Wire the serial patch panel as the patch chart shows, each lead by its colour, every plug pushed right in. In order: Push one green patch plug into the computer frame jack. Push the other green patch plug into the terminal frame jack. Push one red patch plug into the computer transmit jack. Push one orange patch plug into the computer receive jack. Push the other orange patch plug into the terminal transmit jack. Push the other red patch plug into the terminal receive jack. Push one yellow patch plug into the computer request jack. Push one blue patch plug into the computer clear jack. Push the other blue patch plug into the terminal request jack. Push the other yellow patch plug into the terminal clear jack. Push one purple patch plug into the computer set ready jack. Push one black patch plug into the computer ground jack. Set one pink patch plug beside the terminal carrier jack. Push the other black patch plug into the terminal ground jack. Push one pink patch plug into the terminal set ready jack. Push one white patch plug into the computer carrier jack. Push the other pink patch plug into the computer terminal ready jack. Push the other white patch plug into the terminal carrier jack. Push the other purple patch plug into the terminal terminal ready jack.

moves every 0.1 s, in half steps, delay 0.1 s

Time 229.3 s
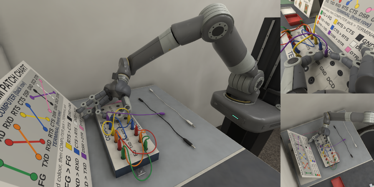C527 R470584361478548415403497523018t500477658i530608669m500518660r470611668e565502390

R523470591524492495500t500501500i500511492
R530478598539488494500i500507494m500501500r500503497
R534486596549486494500i500504496r500501499e523478502
R537490591552484493500t500499500e524482490
R540494584554482494500i500505496
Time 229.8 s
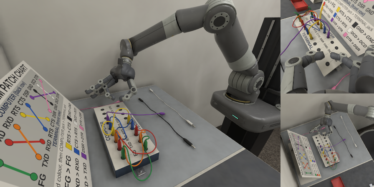C527 R477578386486570430401496515017t500479658i530622660m500519661r470624657e570495396

R543496581554484497500t500498500i500505496m500502500
R547498579554484500500
R552502578554484500500t500498500
R562506575553484499500e554476463
R569512565550484502500e562474459
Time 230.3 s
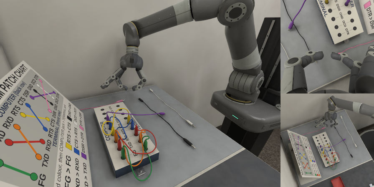C527 R490578410495595470400494498021t500477658i530624657m500521661r470625657e581488391

R557522534539488501500
R539528504526492502500
R519522494514496501500
hold
hold
